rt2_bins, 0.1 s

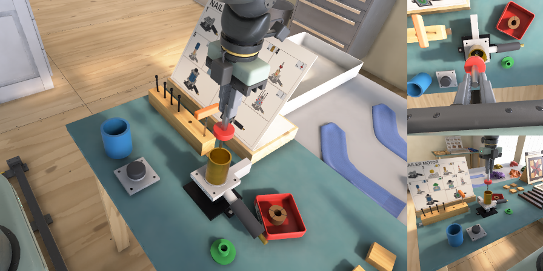R 537 -49 1113, 0 0 -100, -1 -100 0, 13. Camera 200 -342 1474, 49 51 -71, 78 -62 9

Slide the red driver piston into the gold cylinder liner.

0 128 127 123 128 128 128 255
